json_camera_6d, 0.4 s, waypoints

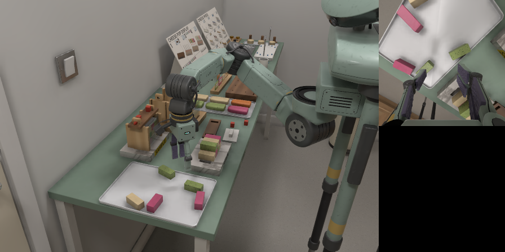R -20 105 1048, 1 87 49, -37 -46 81, 69. Base. Camera 694, 0 -87 -49
{"arm": {"position": [-0.020, 0.105, 1.048], "rotation": [-0.930, 0.191, -0.315, -0.369, -0.456, 0.810], "gripper": 0.069}, "base": [0.000, 0.000, 0.000]}

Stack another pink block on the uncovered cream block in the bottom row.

{"arm": {"position": [-0.076, 0.162, 0.987], "rotation": [-0.982, -0.092, 0.165, 0.189, -0.485, 0.854], "gripper": 0.069}, "base": [0.000, 0.000, 0.000]}
